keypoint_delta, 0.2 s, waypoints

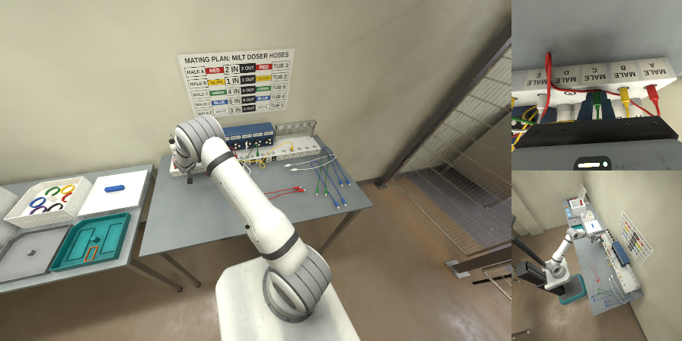R -348 678 687, -17 69 70, -97 -1 -23, 14. Base. Head -17 47. Camera 747, 0 73 68, 100 0 0

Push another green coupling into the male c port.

R500501500487502496513503501 B500500500 E500499
